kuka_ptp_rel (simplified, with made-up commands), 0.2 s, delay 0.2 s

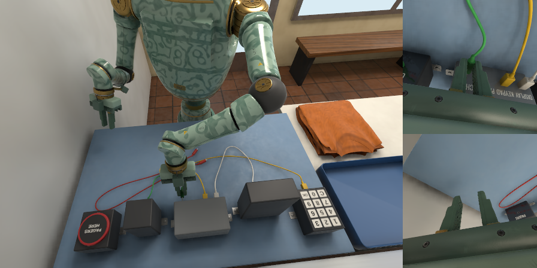R joints 18 15 -21 127 66 -143 85, 430 -184 126, 42 0 -91, 1 100 1, 28. L joints 86 29 -113 86 84 -76 120, 543 196 51, 29 17 -94, -48 88 1, 11. Torso joints 402. Base. Camera 724 363 709, -54 -25 -80, -39 92 -2

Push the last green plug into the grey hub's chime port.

R: PTP_REL {A1 0.02, A2 0.01, A3 0.00, A4 -0.05, A5 -0.01, A6 0.05, A7 -0.03}
L: PTP_REL {A1 -0.10, A2 -0.27, A3 0.26, A4 -1.46, A5 0.62, A6 0.11, A7 -1.45}
L: GRIP(0.1)
